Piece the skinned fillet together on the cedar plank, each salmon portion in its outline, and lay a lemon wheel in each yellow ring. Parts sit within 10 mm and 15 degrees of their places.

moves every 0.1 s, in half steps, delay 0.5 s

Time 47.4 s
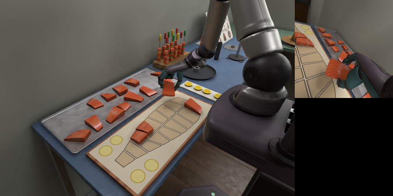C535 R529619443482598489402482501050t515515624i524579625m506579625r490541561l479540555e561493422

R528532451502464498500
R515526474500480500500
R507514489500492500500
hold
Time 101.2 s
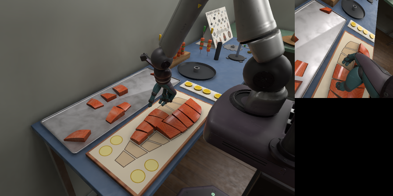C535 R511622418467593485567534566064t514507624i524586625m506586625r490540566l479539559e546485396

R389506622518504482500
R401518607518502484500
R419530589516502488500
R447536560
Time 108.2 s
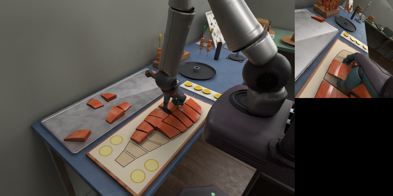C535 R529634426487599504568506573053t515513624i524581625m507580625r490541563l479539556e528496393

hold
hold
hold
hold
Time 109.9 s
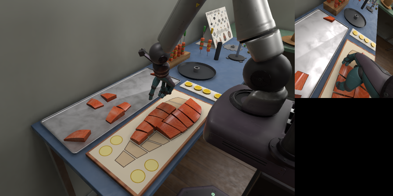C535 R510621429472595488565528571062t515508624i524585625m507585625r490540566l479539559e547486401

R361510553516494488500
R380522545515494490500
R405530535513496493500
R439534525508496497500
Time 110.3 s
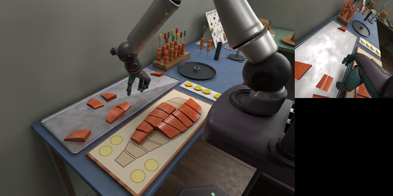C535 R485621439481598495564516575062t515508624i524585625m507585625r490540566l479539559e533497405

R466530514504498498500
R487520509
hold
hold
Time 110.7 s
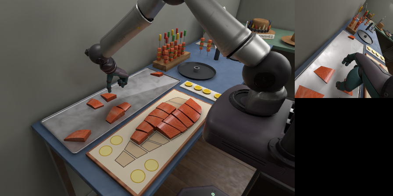C535 R462623447489599504562504578062t515508624i524585625m507585625r490540566l479539559e518514406

R502498500
hold
hold
hold
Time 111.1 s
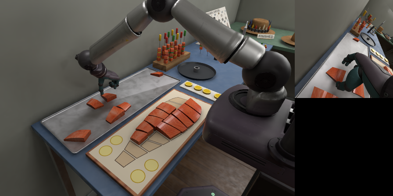C535 R454628451491599507561500579062t515508624i524585625m507585625r490540566l479539559e512524406

R504520498t500501500i500499500
R504542498502502500500t500506500i500497500m500498500
R504552498t500501500i500499500m500500501
R504548500t500505500i500498500m500497500
R504530500t500499500i500501500m500499500
hold
Ri500501500
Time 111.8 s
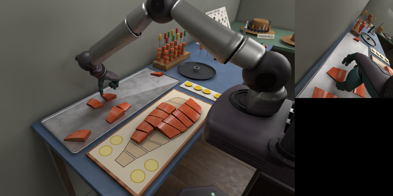C535 R453629451490599507561500579062t515508624i524584625m507585625r490540566l479539559e512525406

hold
hold
Rt500511500i500488500m500489500
Rt500504500i500498500m500498500
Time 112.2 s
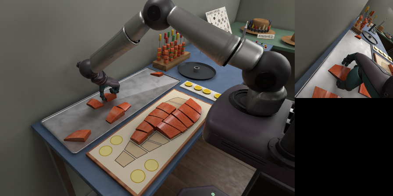C535 R454637451491599508562499579056t515513624i524582625m506583625r490540566l479539559e510530406

Rt500504500i500499500m500498500r500501498l500501498
Rt500504500i499500500m500498500
Ri500497500r500500497l500501498
Rr499500498l500500498
R502498500t500504500i500498500
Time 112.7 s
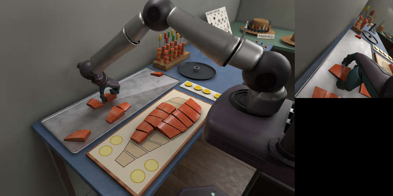C535 R454638451491599508562499579053t515513624i524581625m507581625r490540566l479539559e510530406

Rt500504499m500497499
R502486500r500501499
R502466500i500498499m500497499
R507444495500494500500i500498500e515456490
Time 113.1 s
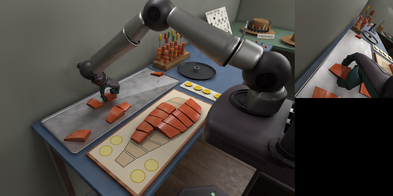C535 R454638451491599508562499579046t515517625i523577625m507578625r491541563l479540557e510530406

R514428485500484500500t500503500i500499500e526432485
R528426467504460498500e537404472
R544432447508432497500e551382458
R559446426517410494500m500497500
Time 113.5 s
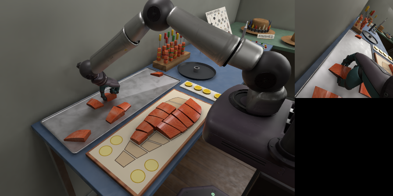C535 R454637451491599508562499579043t515519624i523576625m507577625r490541562l478540556e510530406

R568462413525398493500
R569476411531398495500i500499500
R566490417530406499500t500504500e527440406
R563496425528414501500e517462419
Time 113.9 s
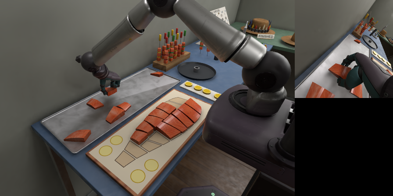C535 R456626448490599508551498586043t515519624i524575625m507577625r490541561l478540556e514520404

R560500430524420505500i500499500
R558500434521422506500m500497499
R554502436517422508500t500504499i500498499
R554500432513416510500
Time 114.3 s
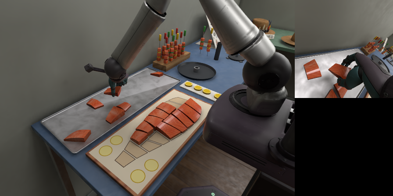C535 R466620435486598516497483598042t515519624i524575625m507576625r490541561l478540556e522501392

R555500428507410509500i500499500m500497500
R559500422500406504500
R559498420494402497500
R559498420491400491500
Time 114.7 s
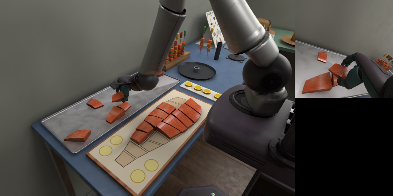C535 R475619424475594522454469583041t515520625i524575625m507576625r490541561l478540556e526495383

R559498420492398481500
R561498420495396473500
R561498420502394466500e554466500
R563498423508392465500e537468480
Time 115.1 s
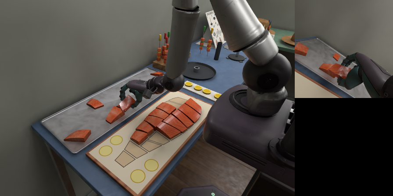C535 R484620412464593510421464550041t515520624i524574625m507576626r490541561l478540556e529495391

R563502423514392465500
R561510422518392470500
R557520426516400480500
R547528437512414487500
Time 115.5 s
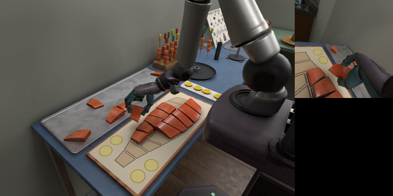C535 R493620397475596487403475499041t515520624i524574625m507576626r490541561l478540556e538491400

R533530455507438495500
R521528472502462498500
R512518487
hold
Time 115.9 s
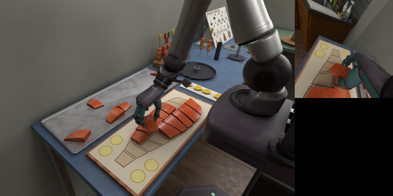C535 R505621383503599487419495441041t515520624i524574625m507576626r490541561l478539556e542487396

hold
R502500500
hold
hold
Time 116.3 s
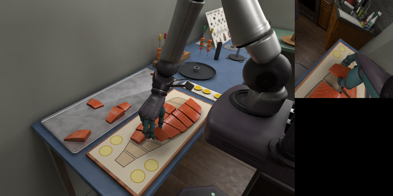C535 R511626376510599493444500417041t515520624i524574625m507576626r490541561l478539556e537489393

R502504502
R502510504500504500500
R501522506
R502532504
R502538502
R504536500
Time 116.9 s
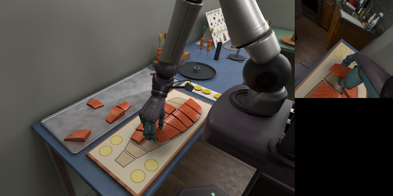C535 R511626376510599493445500417040t515520624i524574625m507576626r490541561l478539556e536490394

R504526500
hold
R502504500
hold
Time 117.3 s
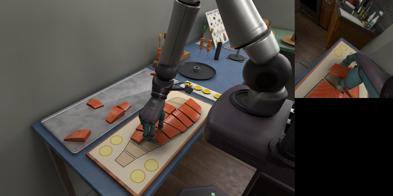C535 R511630376510599493444500417040t515520624i524574625m507576626r490541561l478539556e533493396

hold
R502498500
R502496500502498500500t500501500i500501500m500500499r500499501l501500501
R500494498511490493500t500495500i500505500m500504500r500500502l501500502
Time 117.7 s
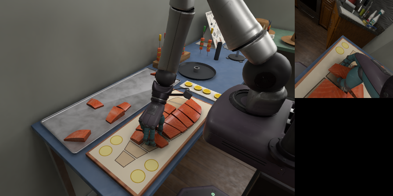C535 R511635376510599493444500417040t515520624i524574625m507576626r490541561l478539556e530497399

R500490498524482487500t500492500i500507500m500506500r500500502l500500503
R500488500534472482500t500493500i500506500r500500502l500500502
R500486502538468480500r500500502l500500502
R501488508538470482500
R500490514532476486500r500499501
R506492521521484490500r500499501
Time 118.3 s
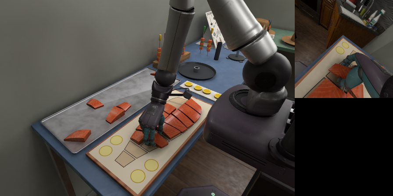C535 R511634376511599495445502417044t515518624i524576625m507578625r490541562l479539557e530496397

R507496523
hold
hold
R504498502
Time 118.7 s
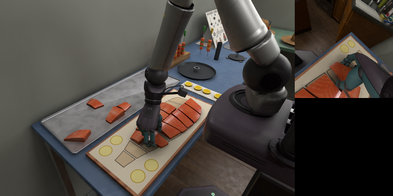C535 R511633377521596517461524411056t515512624i524582625m507582626r490541565l478539559e529492382

hold
hold
R502478498t500498500i500502500m499502500
R498456498500504502500
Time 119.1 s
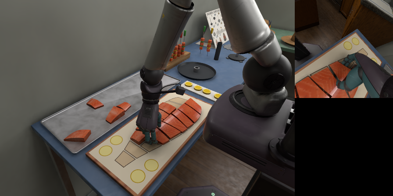C535 R511632381523593527468534412056t515511624i524582625m507582626r490540566l478539560e529492376

R485440510497518506500m500502500
R467440528491536511500
R444452550481560522500
R428464566472578533500
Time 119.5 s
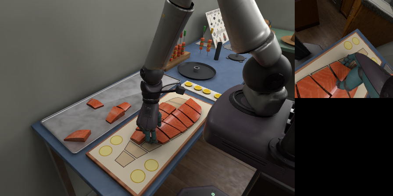C535 R511632381523593528468534412056t515511624i524582625m507582626r490540566l478539560e529491376

R417478577473592545500
R414488581478598550500e522508593
R414496579493600541500e514508568
R417500577503600529500e497508524
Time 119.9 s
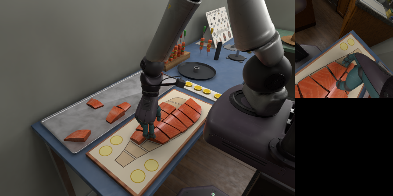C535 R509624382523594524460532414060t515510624i524584625m506584625r490540566l478539560e535487374

R413504575511602511500e469512472
R405514576514606498500e440524429
R408526568515602490500e415540396
R417538559513592491500e401560378
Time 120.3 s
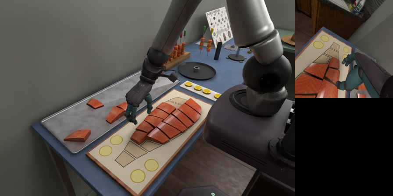C535 R495619393507600502420507441060t515510624i524584625m507584625r490540566l478539560e539486387

R439540541511568495500e411566385
R461536526508544499500e430562409
R481526512506522501500e456544441
R493516505e476526467
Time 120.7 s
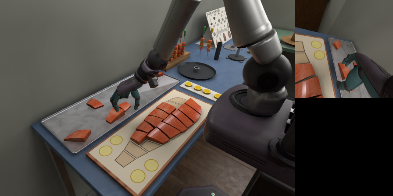C535 R479620406498600505400498496060t515510624i524584625m507584625r490540566l479539560e536488387

Re488512484
hold
hold
hold
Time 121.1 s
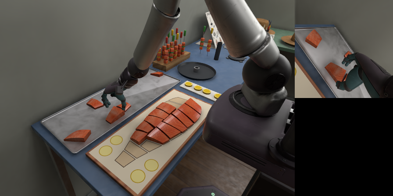C535 R467626415505599509408501538060t515510624i524584625m507584625r490540566l479539560e522498371

R504520498
R504542498
R504552500
R502548500
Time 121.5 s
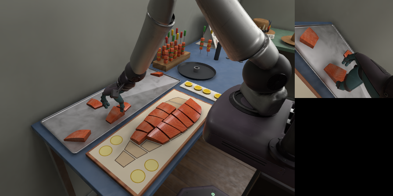C535 R466629415505599511409500542060t515510624i524584625m507584625r490540566l479539560e519501367

R504530500
hold
hold
R502500500
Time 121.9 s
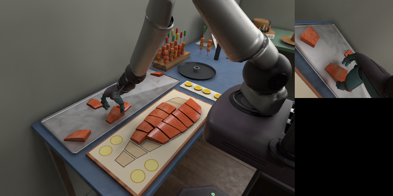C535 R466631415505599511409500542060t515510624i524584625m507584625r490540566l479539560e517503366

hold
hold
Rt500512500i500488500m500488500
Rt500505500i500498500m500498500r500500499l500500499
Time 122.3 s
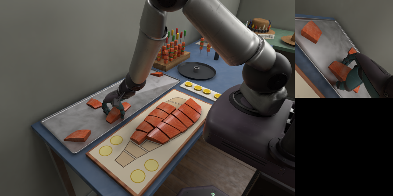C535 R466638415505599511409500542060t515510624i524584625m507584625r490540566l479539560e513508365

Rt500505500i500498500m500498500r500500498l500500498
Rt500505500i500499500m500498499r500500497l501500497
Rr500500497
Rl500501498
Rt500504499i500497499m500497499r500501498l500501498
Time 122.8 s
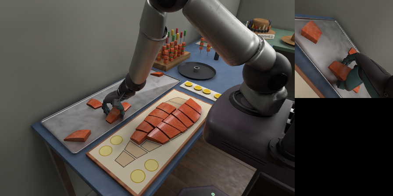C535 R466638415505599511409500542050t515515625i524579626m507579626r490540566l478539560e512509365

R502498500
R504486500i500498500m500497500
R502468500
R508448501500504500500
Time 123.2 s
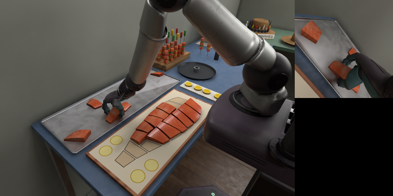C535 R466638415505599511409500542047t515517625i524578626m507579625r490540563l479539557e512509365

R516434504500510500500t500504500
R541432513500528500500i500498500
R576438525500552500500m500497500
R611454535500574500500m500497499
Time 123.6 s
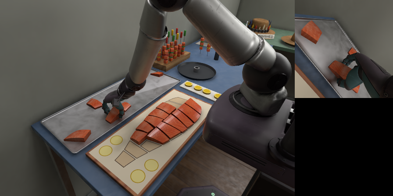C535 R466637415505599511409500542046t515517624i524577625m507578625r490541561l479540555e513508365

R634470542500592500500t500505499i499497499m500496499
R648484547500600500500
R653492550502606500500
R655496552502608500500i500498500
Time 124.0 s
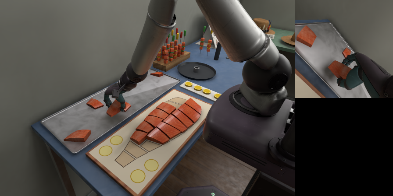C535 R470627416506599510413500550045t515518624i524577626m507578626r490541561l479540555e519501364

R657498552502608500500
R655498550500606500500
R651498550500602498500
R636502544500594498500
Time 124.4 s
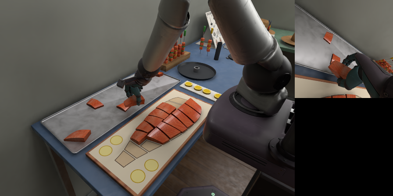C535 R492622423511599505449501586044t515518624i523576625m507577625r490541561l479540555e523499351

R618510538500580498500
R589518528500560498500t500504500
R558522519500538498500
R533518510500522500500
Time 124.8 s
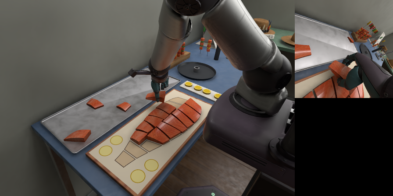C535 R517622431511599499508501600043t515518624i524576625m507577625r490541561l479540555e519506344

R516512504
hold
hold
hold
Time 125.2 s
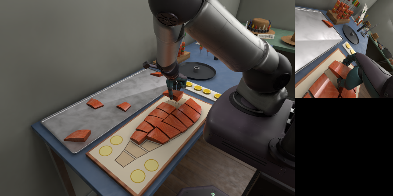C535 R535624437510599494549500587044t515518624i524576625m507577625r490541561l479540555e513512349

hold
R502518500
R500536498500502500500
R500546498
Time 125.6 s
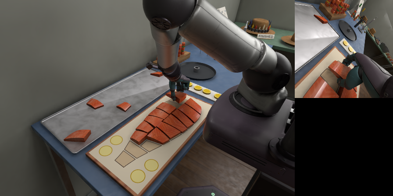C535 R538626438510599493555500583044t515518624i524575625m507577625r490541561l479540555e511514353

R502542500
R504528500
hold
hold
hold
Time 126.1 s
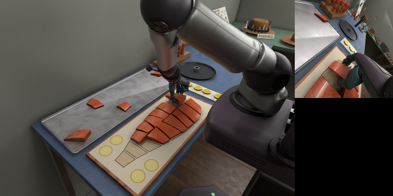C535 R537630438510599493555500583043t515518624i524575625m507577625r490541561l479540555e509516354

hold
R502498500t500504500i500499500m500498500
R502496500498500502500t500499500i500502500m500501500r500500502l500500502
R504492502487498509500t500495500i500506500m500505500r500499503l501498503
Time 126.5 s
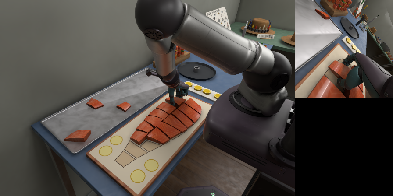C535 R537634438510599493556500583043t515518624i524575625m507577625r490541561l479540555e507520356

R506490503474496517500t500493500i500506500m500505500r500499503l500499504
R506486503461492526500t500494500i500505500m499504500r500500502
R504484498456492529500t500497500i500502500r500500502
R499482492461492526500
R496486483469494521500
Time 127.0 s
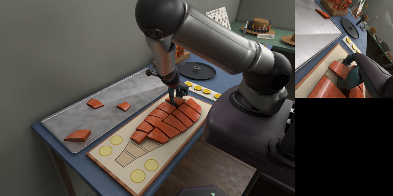C535 R537634438509599492556501583046t515517625i524577625m507578626r490541562l479540556e507520356

R492490479
R492496479491498507500
R494498485
hold
